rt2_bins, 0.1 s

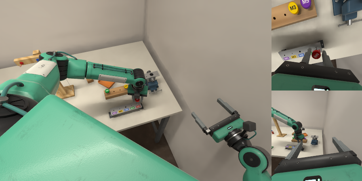R 505 -70 340, 60 78 -16, 79 -57 23, 110. L 539 270 91, 0 0 -100, 40 -92 0, 39. Camera 118 38 853, 51 29 -81, 50 -86 0

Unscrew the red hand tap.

0 128 128 128 128 128 128 0 128 128 128 128 128 85 165
